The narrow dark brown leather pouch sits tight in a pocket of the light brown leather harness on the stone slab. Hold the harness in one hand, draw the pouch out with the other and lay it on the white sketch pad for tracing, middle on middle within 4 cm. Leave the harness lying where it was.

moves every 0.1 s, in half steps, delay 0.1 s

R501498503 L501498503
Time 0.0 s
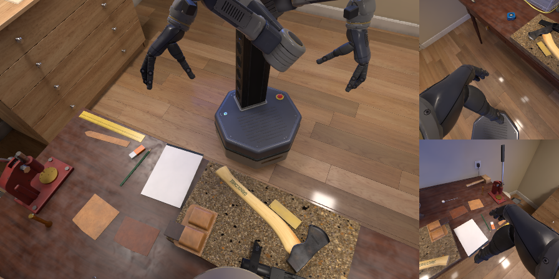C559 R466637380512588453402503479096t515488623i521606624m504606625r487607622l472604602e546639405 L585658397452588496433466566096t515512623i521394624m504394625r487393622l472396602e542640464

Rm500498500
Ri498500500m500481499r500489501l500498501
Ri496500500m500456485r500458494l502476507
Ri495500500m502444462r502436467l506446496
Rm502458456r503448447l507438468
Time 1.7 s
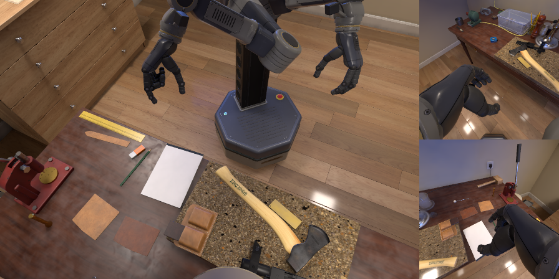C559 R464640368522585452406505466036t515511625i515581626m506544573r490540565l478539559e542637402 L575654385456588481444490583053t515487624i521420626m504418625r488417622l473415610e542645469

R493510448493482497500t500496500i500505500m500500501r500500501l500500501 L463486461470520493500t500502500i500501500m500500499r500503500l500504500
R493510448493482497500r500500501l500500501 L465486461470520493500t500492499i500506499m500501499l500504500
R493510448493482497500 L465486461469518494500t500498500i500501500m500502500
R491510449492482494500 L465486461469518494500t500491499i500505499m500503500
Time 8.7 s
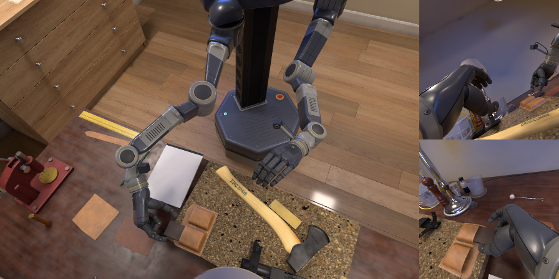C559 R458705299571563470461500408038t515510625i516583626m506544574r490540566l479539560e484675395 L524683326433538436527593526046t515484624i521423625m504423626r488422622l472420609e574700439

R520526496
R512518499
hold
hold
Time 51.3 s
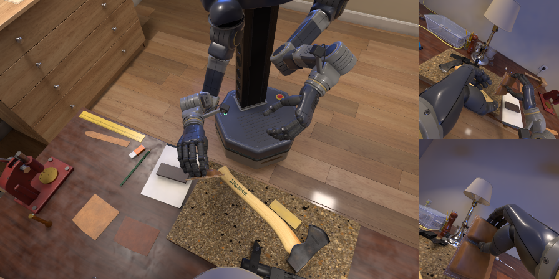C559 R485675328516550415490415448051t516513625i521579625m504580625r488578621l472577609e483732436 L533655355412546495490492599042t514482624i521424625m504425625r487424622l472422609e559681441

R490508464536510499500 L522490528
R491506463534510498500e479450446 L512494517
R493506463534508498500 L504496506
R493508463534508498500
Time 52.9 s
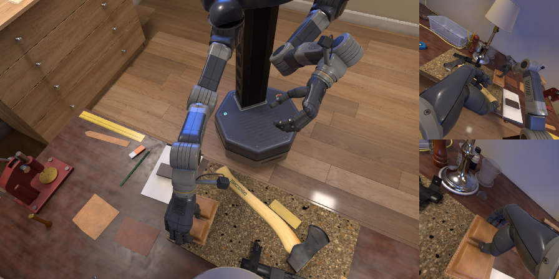C559 R476700297509600499466502406051t516514624i521579625m504580625r488579622l472577609e483679395 L537653360412547496491492599042t514482624i521424625m504425625r487424622l472422609e559681441

R500538496504502500500
R500530500
R501520503499500502500
R501508503
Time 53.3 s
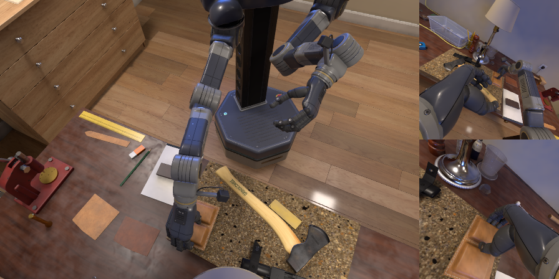C559 R475708295510599503464506407051t516514624i521579625m504580625r488579622l472577609e486675394 L537653360412547496491492599042t514482624i521424625m504425625r487424622l472422609e559681441

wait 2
R501500503t499513499i500494500m500497500
Rt500505500i500498500m500499500r500499500
R501500503t500499500i500501500m500501500r500501500l500501500
Rt500498500i500502500m500502500r500502500l500502500
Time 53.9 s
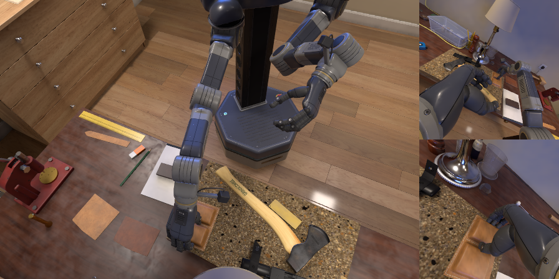C559 R475709295509600503464506407052t516513624i521579625m504580625r488579622l472577609e486676394 L537653360412547496491492599042t514482624i521424625m504425625r487424622l472422609e559681441

Rt500498500i500503500m500503500r500503500l500503500
hold
Rm500501500
R500498504t500498500l500501500
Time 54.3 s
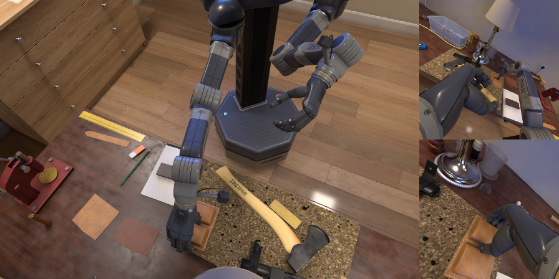C559 R475709295509600503464506407056t516512624i521582625m504583625r487582622l472579609e487675394 L537653360412547496491492599042t514482624i521424625m504425625r487424622l472422609e559681441

R500486504
R502470505
R505452509495500502500r500501500l500502500
R506444516489500504500t499500500l500505500
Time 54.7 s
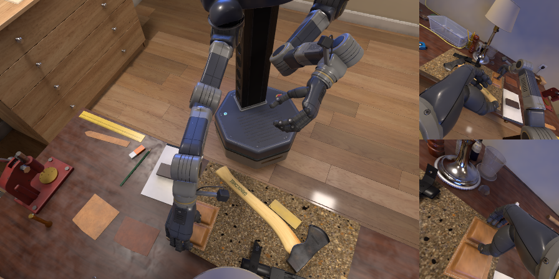C559 R475705295509600502464505407058t516510624i521582625m504583625r487582622l472580610e487674394 L537653359412547496491492599042t514482624i521424625m504425625r487424622l472422609e559681441

R506454525484500506500t499501500
R512464532479500508500
R515468538476500509500
R517464543472500509500e475568530
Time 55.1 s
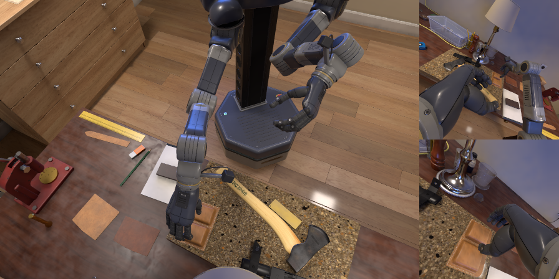C559 R477695300503599488464490407057t515510624i521582625m504583625r487583622l472585609e482685397 L537653360412547496491492599042t514482624i521424625m504425625r487424622l472422609e559681441

R516462545471500511500
R516464545471498511500
R516466541472498509500
R513470537474500508500
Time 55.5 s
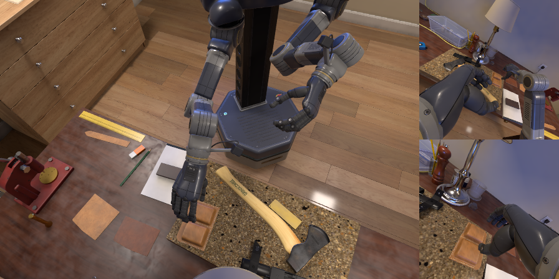C559 R480687309496594466467467412057t515511624i521582625m504583625r487583622l472585609e478699404 L537653360412547496491492599042t514482624i521424625m504425625r487424622l472422609e559681441

R512474532479500508500
R510478527483500508500
R508482521487500505500
R508486517489500504500
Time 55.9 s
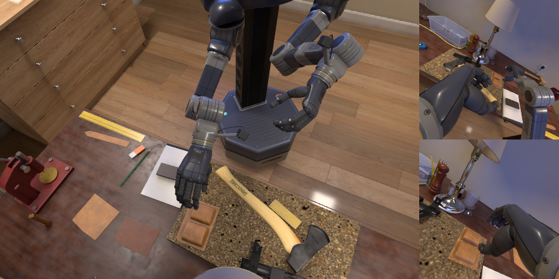C559 R482682314490587452469451418057t515511624i521582625m504583625r487583622l472585609e477707410 L537653360412547496491492599042t514482624i521424625m504425625r487424622l472422609e559681441

R506490511492500503500
hold
hold
R501498503
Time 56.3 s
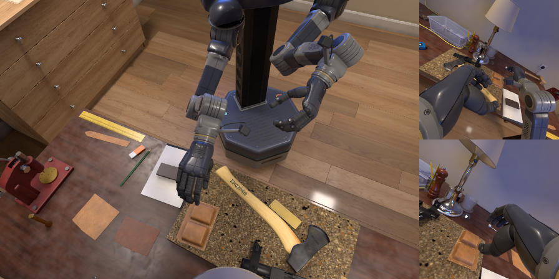C559 R483680316489585448469447421057t515511624i521582625m504583625r487583622l472585609e477710411 L537653360412547496491492599042t514482624i521424625m504425625r487424622l472422609e559681441

hold
hold
hold
hold
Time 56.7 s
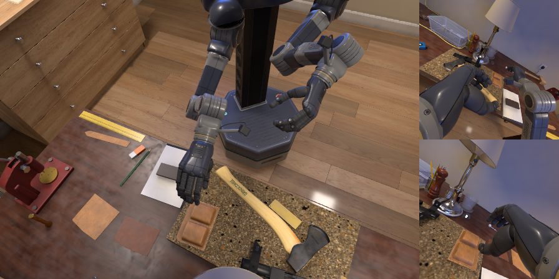C559 R483680316489585448469447421057t515511624i521582625m504583625r487583622l472585609e477710411 L537653360412547496491492599042t514482624i521424625m504425625r487424622l472422609e559681441

hold
hold
hold
hold
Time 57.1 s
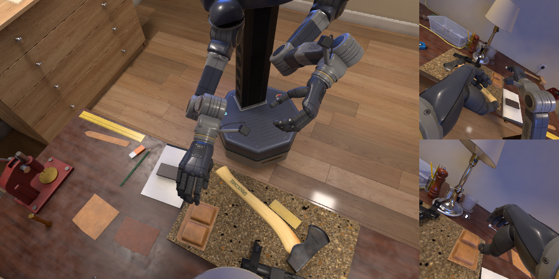C559 R483680316489585448469447421057t515511624i521582625m504583625r487583622l472585609e477710411 L537653360412547496491492599042t514482624i521424625m504425625r487424622l472422609e559681441

done
